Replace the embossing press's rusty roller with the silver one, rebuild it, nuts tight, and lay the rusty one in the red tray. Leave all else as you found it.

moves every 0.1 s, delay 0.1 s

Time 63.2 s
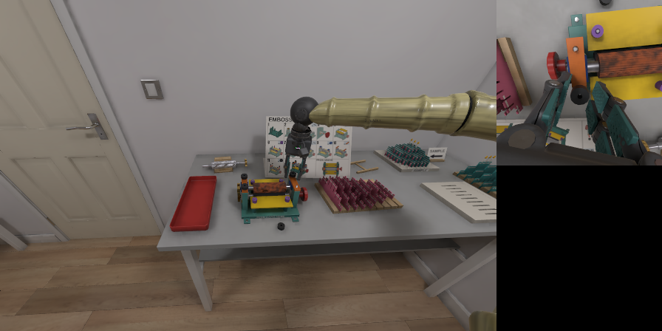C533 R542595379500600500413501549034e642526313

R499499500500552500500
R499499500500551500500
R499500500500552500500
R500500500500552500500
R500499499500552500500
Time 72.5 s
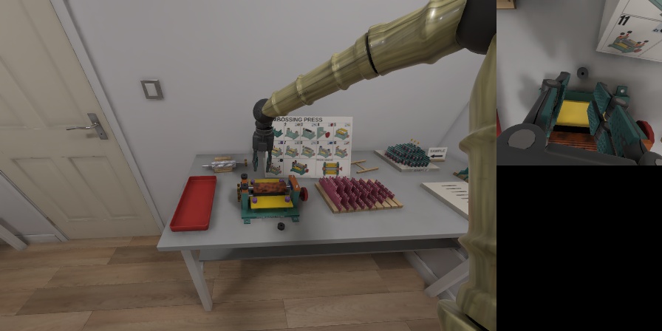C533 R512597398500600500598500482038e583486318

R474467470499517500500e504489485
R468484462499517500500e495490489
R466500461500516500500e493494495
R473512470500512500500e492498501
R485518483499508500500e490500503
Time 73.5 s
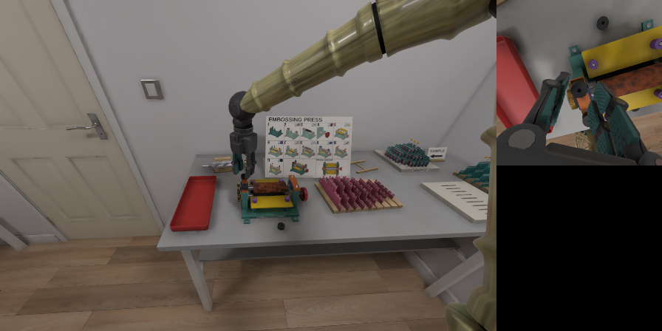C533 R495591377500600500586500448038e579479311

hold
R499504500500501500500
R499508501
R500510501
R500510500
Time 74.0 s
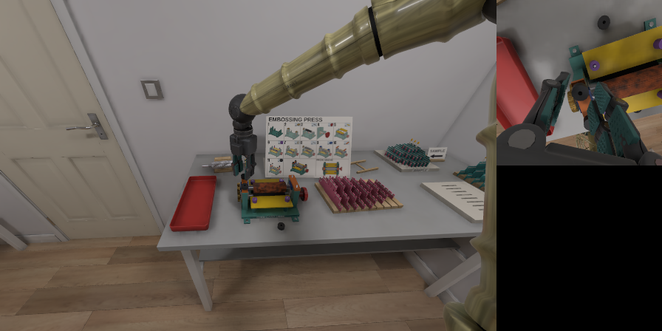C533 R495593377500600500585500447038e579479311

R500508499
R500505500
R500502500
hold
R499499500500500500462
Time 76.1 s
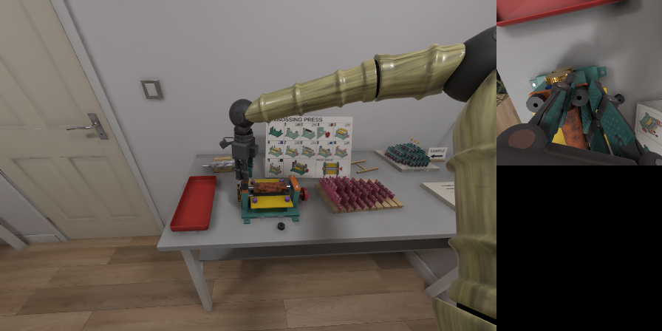C533 R495596377500600500531500595021e600506330

R500499501500446500500
R500499501500446500500
R500499501500447500500
R500499501500448500500
R500499501500447500500
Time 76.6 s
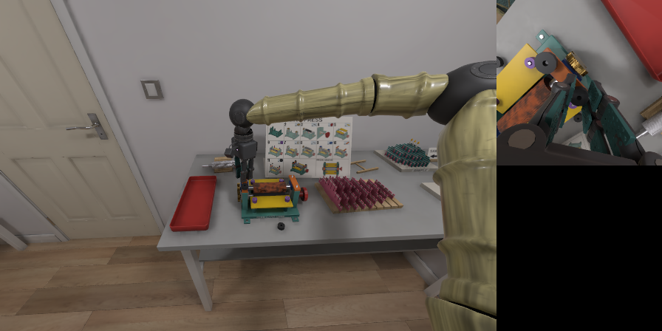C533 R494596377500600500427500568021e607521337

R501499501500448500500
R501499501500448500500
R500499501500447500500
R500499502500447500500
R500499502500448500500
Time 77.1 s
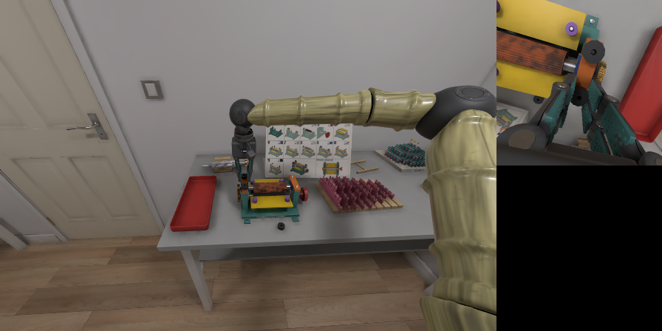C533 R494596377500600500403500475021e609531341

R500499502500448500500
R500499501500460500500
R500499501500481500500
hold
R500499501500499500500
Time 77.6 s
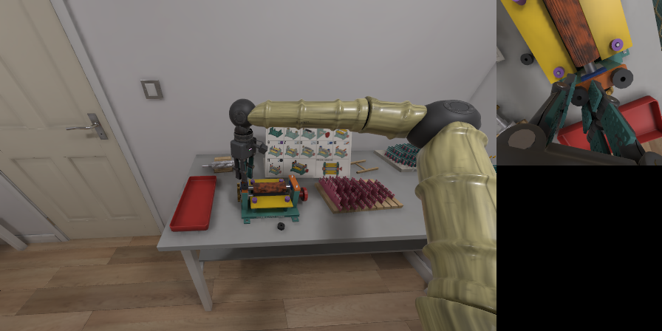C533 R494596377500600500439500421021e610535343

hold
hold
R500499501500501500513
R500499501500506500500
R500499501500523500500
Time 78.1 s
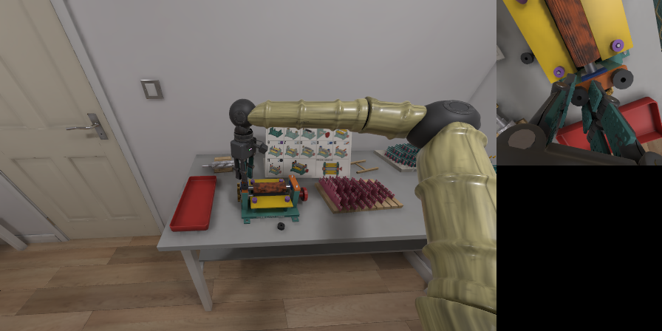C533 R494596377500600500438500422033e610535343

R500500500500542500500
R500499500500550500500
R500500499500551500500
R500500500500552500500
R499499500500552500500
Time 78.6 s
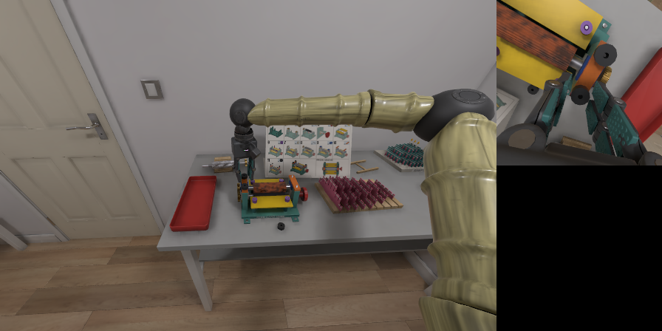C533 R495596377500600500402500483034e609528340

R499499500500552500500
R499499499500552500500
R500500499500551500500
R500500500500552500500
R500499500500553500500
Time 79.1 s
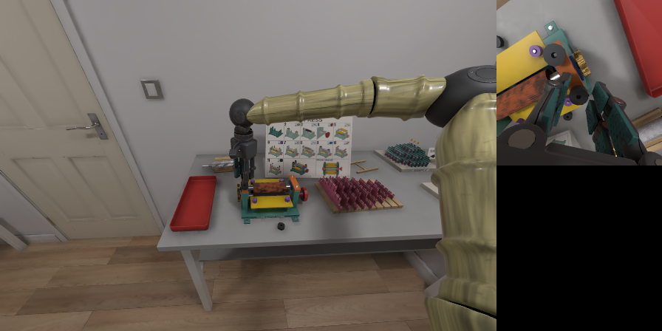C533 R495596377500600500432500573034e606518336

R499499500500554500500
R499499499500553500500
R500499500500554500500
R500499500500555500500
R499500500500554500500
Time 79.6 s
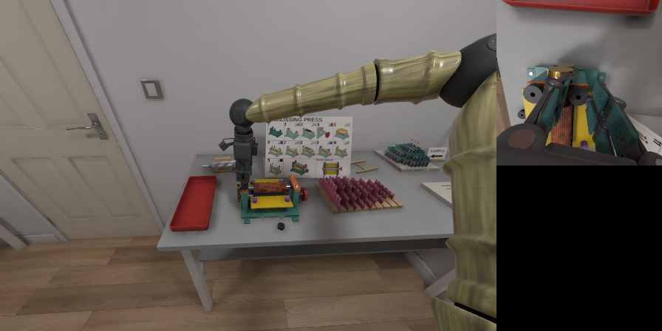C533 R495596377500600500528500596034e600506330

R499500499500554500500
R500499499500554500500
R500499500500554500500
R499500500500554500500
R499500500500555500500
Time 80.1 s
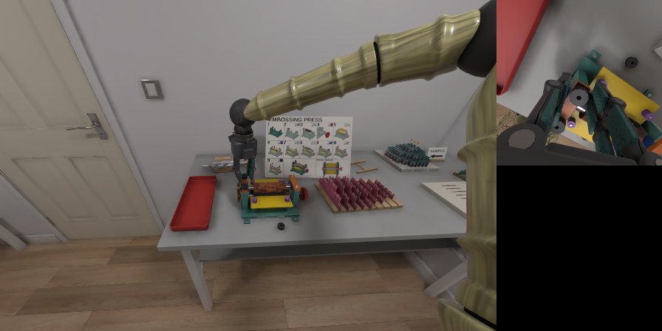C533 R495596377500600500597500525034e591492322

R500499499500554500500
R500499499500554500500
R499499500500554499500e464474478
R499500500500554499500
R499500500500554500500
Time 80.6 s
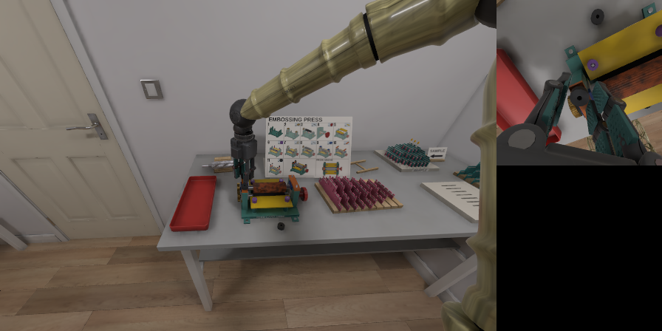C533 R494596377500600500562500421034e571476308

R500499500500529500466
R501499500500485500500e509504505
R501500500500455500500
R501501501500445500500
R500501501500444500500
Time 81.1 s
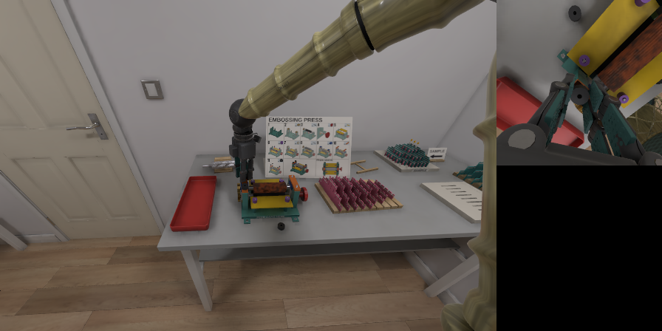C533 R495596377500600500558500419023e572476309

R500501502500444501500
R500500502500444501500e532528521
R500500502500444501500
R500500502500444501500
R500500502500444501500
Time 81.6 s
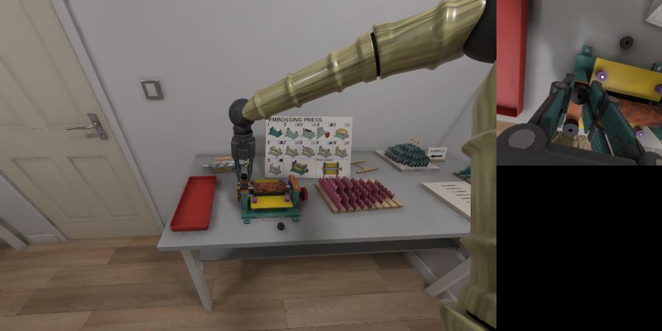C533 R495596377501600499599499510023e590490321

R499500502500445501500
R499500502500445501500
R499500502500444501500
R499500502500444501500
R499500502500446502500
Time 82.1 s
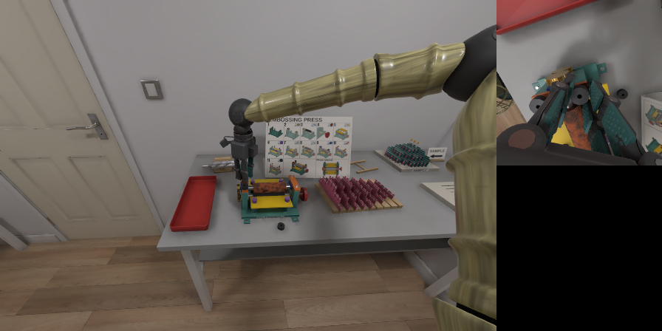C533 R495596377501600500540500592023e600505330

R499500501500446501500
R499500501500447501500
R499500501500447501500
R499500501500447500500
R499500501500447500500
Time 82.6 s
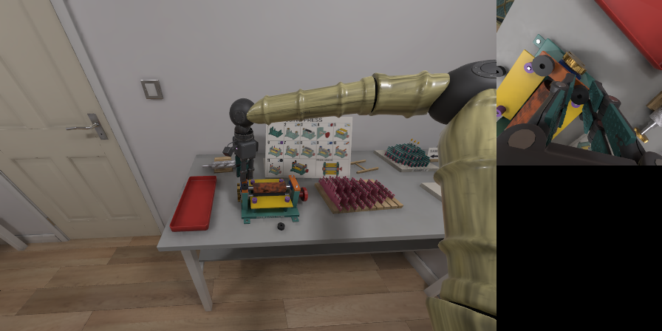C533 R495596377500600500444500583023e606518336

R499500500500447500500
R499500500500447500500
R500500500499447500500
R500500500500447500500
R500500500500447500500
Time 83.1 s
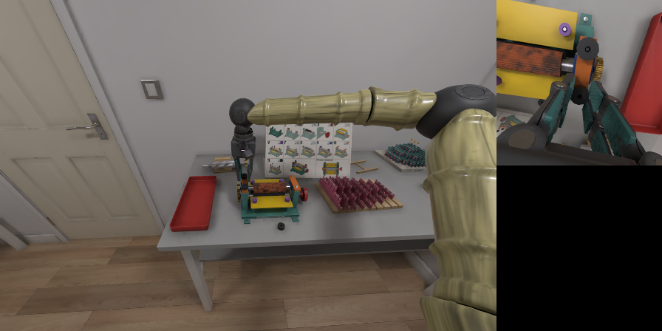C533 R495596377500600500401500487023e609530341

R500500500500448500500
R501500500500450500500
R501500500500468500500
R501500500500488500500
hold
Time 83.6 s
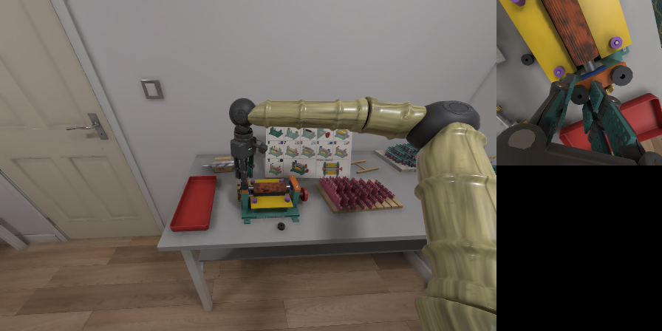C533 R494596377500600500438500422023e610536343

hold
R501500500500502500511
R501500500500506500500
R501500500500524500500
R500500500500543500500
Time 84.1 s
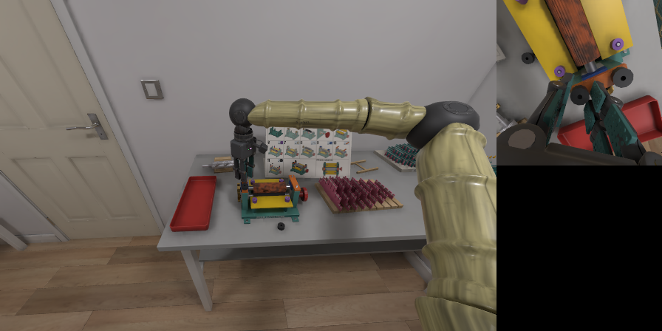C533 R494596377500600500437500423034e610536343

R500500500500551500500
R500500500499551500500
R500499500500551500500
R499499500500552500500
R499499499500552500500
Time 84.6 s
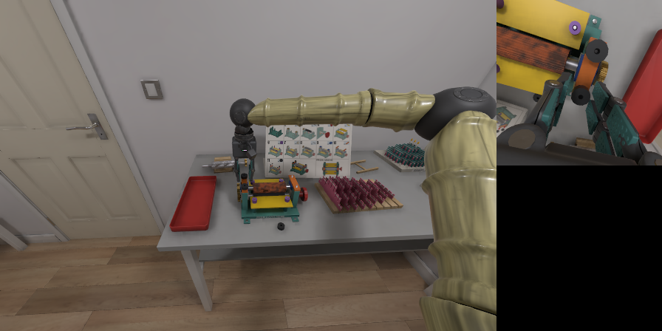C533 R495596377500600500400500502034e608527339

R500500500500552500500
R499500500500552500500
R499499500500552500500
R500499499500552500500
R500500499500553500500
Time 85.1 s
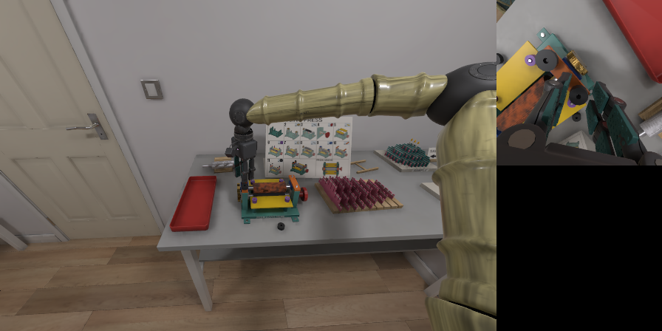C533 R495596377500600500448501585034e605517335

R500500500500554500500
R499499500500554500500
R499499500500554500500
R500499500500555500500
R500499500500555500500
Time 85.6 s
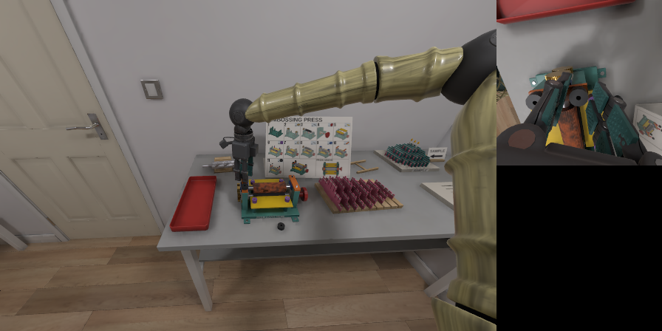C533 R494596377500600500546500589034e599504329

R500500499500554500500
R500500499500554500500
R499499500500554500500
R499499500500553500500
R499500500500554500500
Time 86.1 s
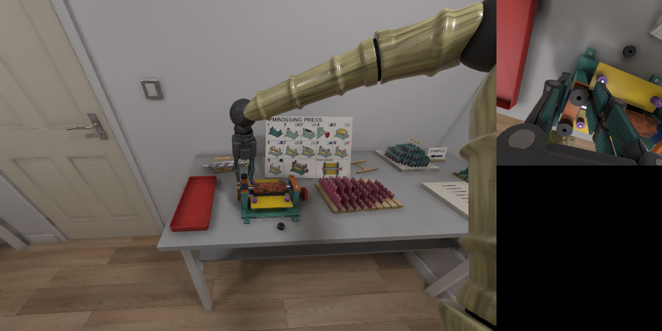C533 R495596377500600500600500504034e590490320

R500500500500555499500
R500499499500554499500
R499499499500554500500e464475477
R499500500500555500500
R500500500500529500466
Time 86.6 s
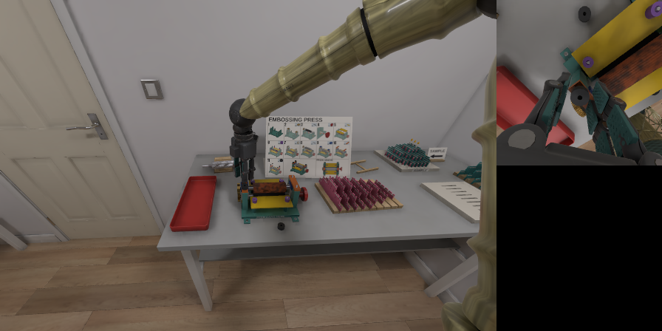C533 R495596377500600500553500415034e573476309

R500500500500485500500
R502500500500455500500
R501500502500445500500
R499500501500445500500e533525521
R499500501500444501500
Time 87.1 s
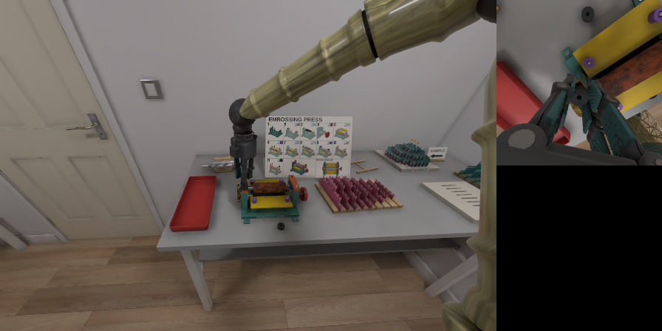C533 R495596377500600500574499433020e578480313

R499499501500444501500
R500499501500444501500
R500499501500445501500
R500499501500445501500
R500499501500444501500
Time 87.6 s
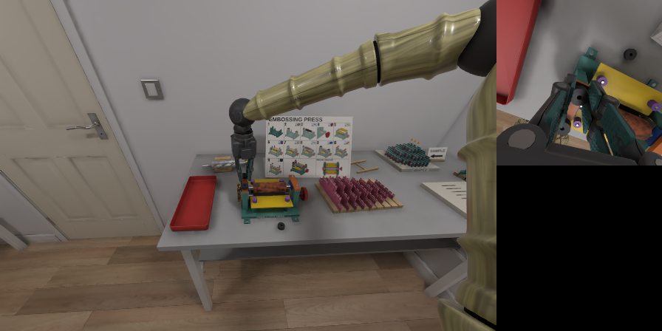C533 R495596377501600500595499531020e593495323

R500499501500445501500e517525514
R500499501500445501500
R500499501500444501500
R500499501500445501500
R500499501500446501500
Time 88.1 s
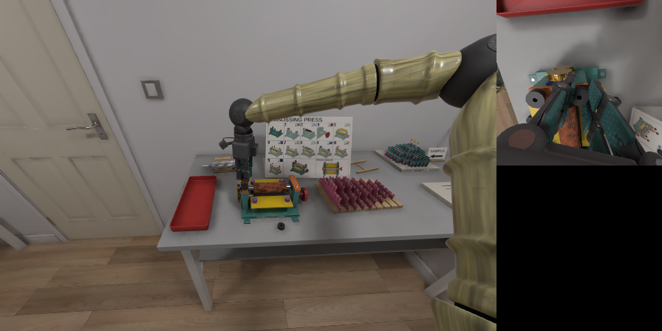C533 R495596377501600500521500598020e602508331

R500499501500447501500
R500499501499447501500
R500499501499448500500
R500499501500447500500
R500499501500447500500
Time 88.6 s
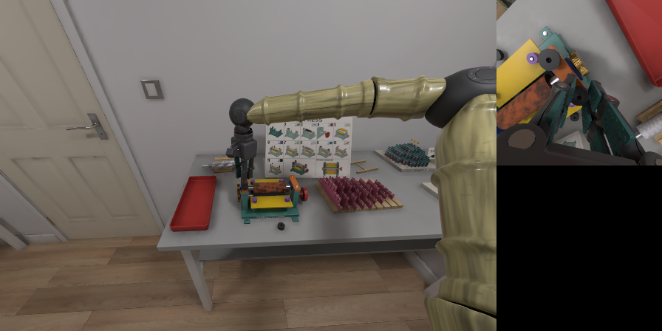C533 R494596377500600500428500570020e607521337

R500499501500447500500
R500499501500447500500
R500499501500448500500
R500499501500448500500
R501499501500448500500
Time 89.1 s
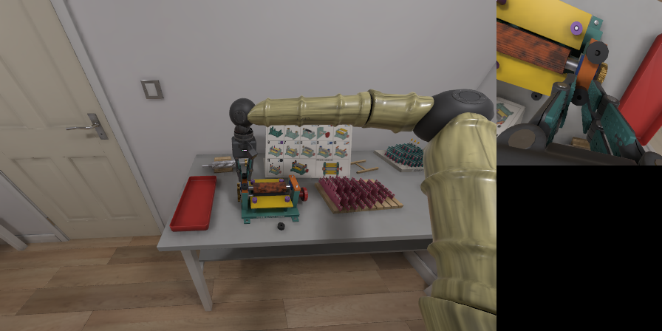C533 R494596377500600500403500478020e609530341

R501499501500450500500
R501499501500467500500
R501499501500487500500
hold
hold
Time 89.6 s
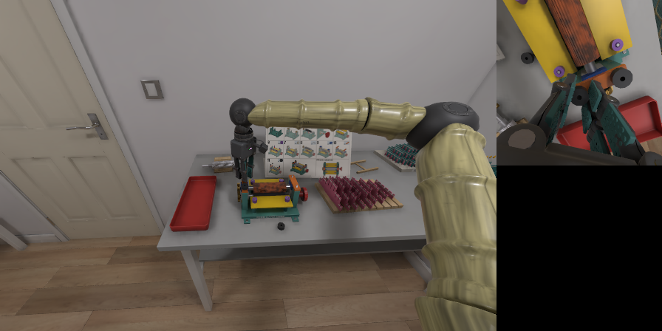C533 R494596377500600500439500421020e610536343

R501499501500501500514
R501499501500506500500
R500499501500523500500
R499500500500542500500
R499500500500551500500
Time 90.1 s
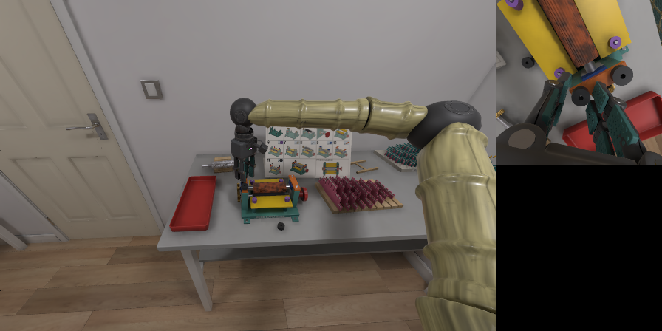C533 R495596377500600500422500438034e610533342

R500499499500552500500e497486495
R500499499500551500500
R500500500500551500500
R499499500499551500500
R499499500499552500500
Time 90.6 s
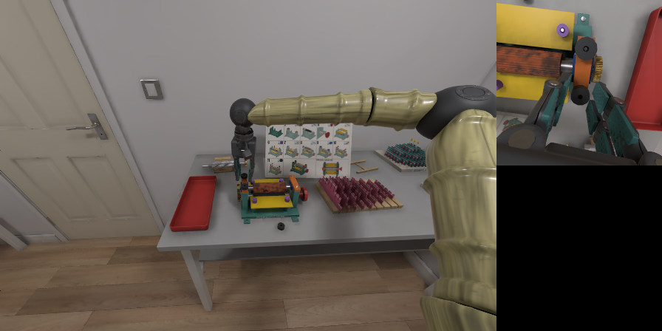C533 R495596377500600500403500522034e609527339

R500500500500552500500
R500500499500551500500
R499499499500551500500
R499499500500551500500
R500499500500552500500
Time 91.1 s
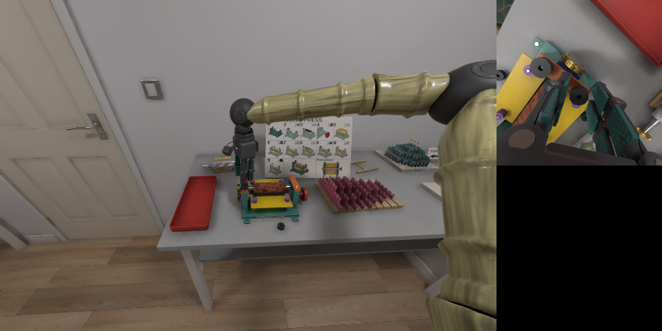C533 R494596377500600499466500594034e605516335

R500499500500553500500
R500499500500554500500
R499500500500554500500
R499500499500554500500
R500500499500554500500
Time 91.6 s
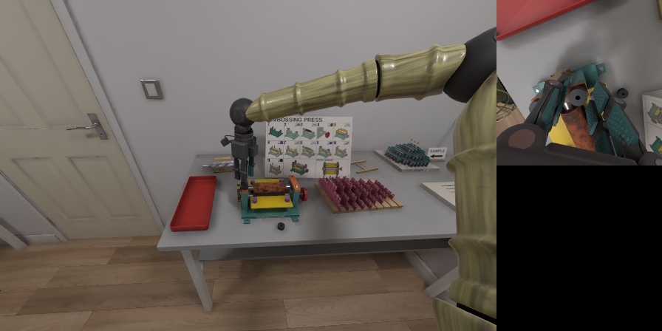C533 R495596377500600500562500578034e599503328

R500499500500554500500
R500499500499555500500
R499499500499554500500
R499500500500554499500e471471480
R499500499500554499500
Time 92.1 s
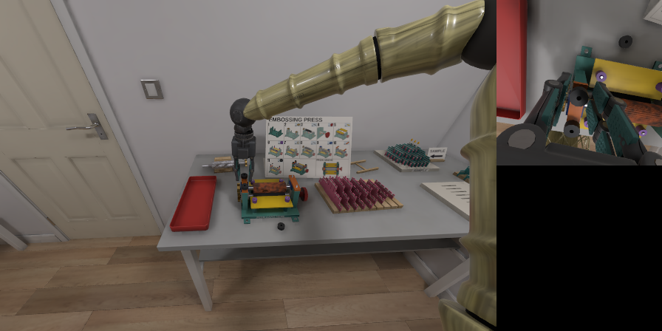C533 R495596377500600499597500475034e585486318

R499499499500554500500
R500499500500554500500
R500500500500555500500
R499499500500534499466
R500499499500490499500
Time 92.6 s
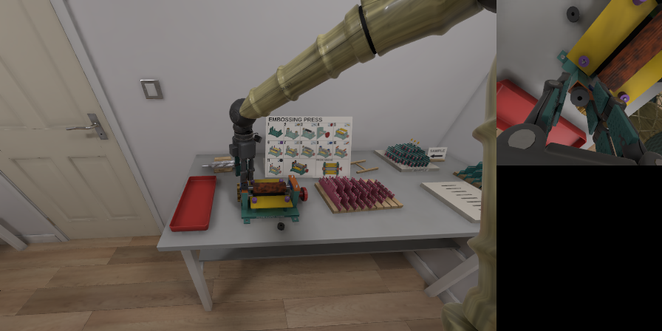C533 R495596377500600500531500405034e569475307

R501500500500457500500e528517516
R501501501500446501500
R500501501500443500500
R500501501500444501500
R500501501500444501500
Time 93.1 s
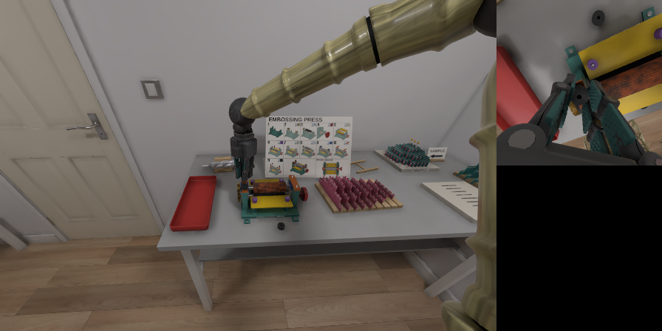C533 R495595377501600500585499448021e583483315

R500501501500444501500e525527519
R499501501500445501500
R499501501500445501500
R500501501500444501500
R500501501500444501500
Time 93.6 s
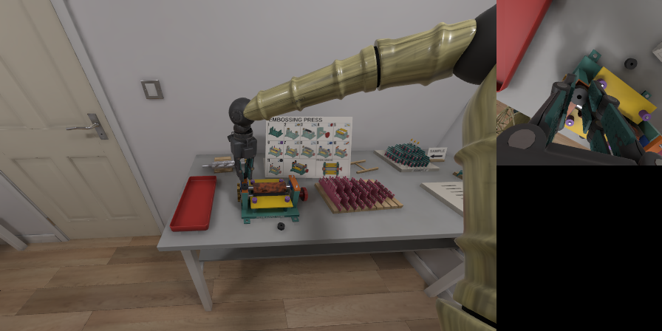C533 R495595377501600500588500548020e596498325

R500501501500444501500
R500501501500445501500
R500501501500446501500
R500501501500446501500
R500501501500447501500
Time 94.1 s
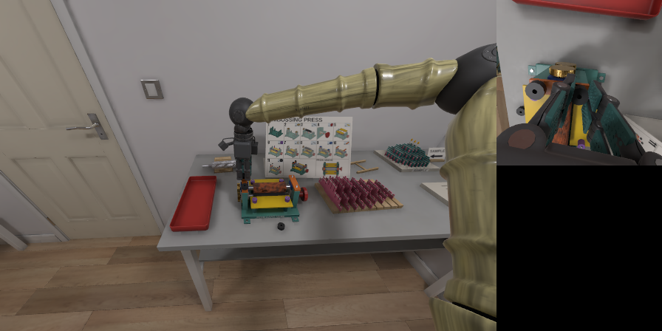C533 R495595377500600500502500600020e604512333

R500501501500447500500
R500501501500447500500
R500501501500448500500
R500501501500447500500
R500501501500447500500
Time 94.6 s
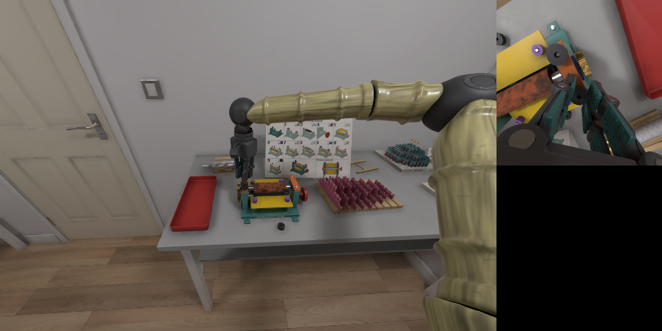C533 R494595377500600500417500556020e607523338

R500501501500447500500
R500501501500448500500
R500501501500447500500
R501501501500447500500
R501501501500449500500
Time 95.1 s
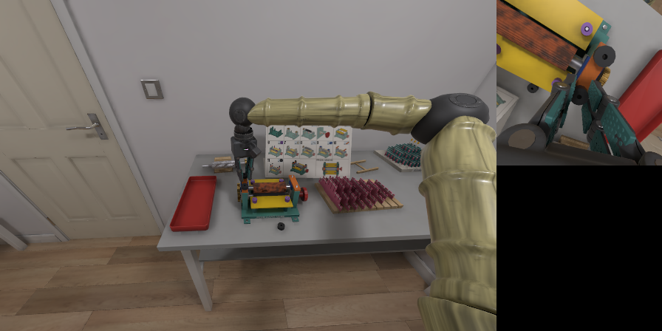C533 R494595377500600500408500461020e609533342

R501501501500465500500
R501501501500486500500
hold
hold
R501501501500501500513
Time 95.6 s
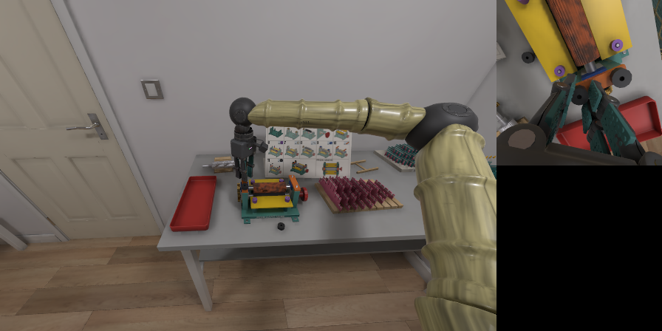C533 R494595377500600500439500421020e610537343

R501501501500506500500
R500501501500523500500
R500499500500542500500
R499499499500550500500e498487495
R499499500500551500500
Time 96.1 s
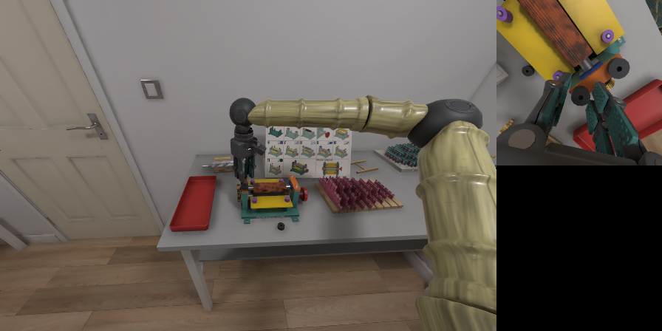C533 R495595377500600500411500455034e610532342

R500500500500551500500
R500499500500552500500
R500500499499552500500
R499500500500552500500
R499499500500552500500
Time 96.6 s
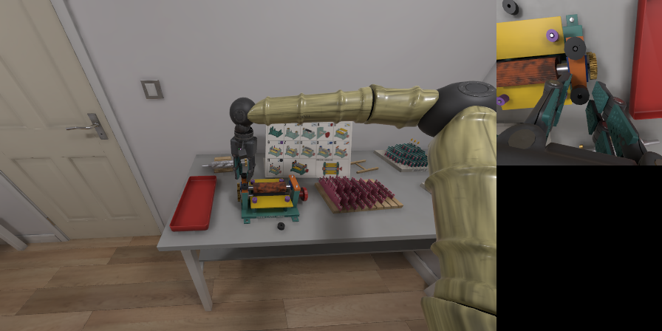C533 R495595377500600499409500541034e608525339

R500499499500551500500
R500499500500552500500
R500500500500551500500
R499500500500552500500
R499499499500554500500
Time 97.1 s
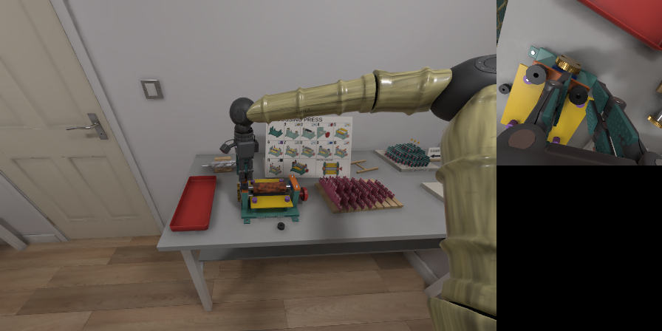C533 R495595377500600500484500599034e604514334

R500499499500554500500
R500500500500554500500
R500500500500555500500
R499499500500554500500
R499499499500554500500
